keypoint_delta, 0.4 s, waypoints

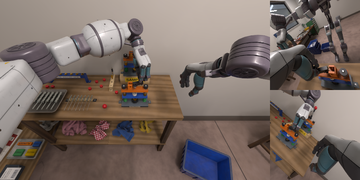R 248 375 372, 0 100 0, -17 0 98, 37, tips 21 30 153, 33 87 154, 9 87 155. L 34 417 497, 1 99 -10, -52 9 85, 4, tips 21 -44 153, 34 -69 155, 9 -67 154. Base. Head 0 46. Camera 620, 0 72 69, 100 0 0

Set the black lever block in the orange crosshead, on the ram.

R499500500501500495500500504t500500500i500500500m500500500 L497499501499500497492501503t501487496i498507497m500505498 B500500500
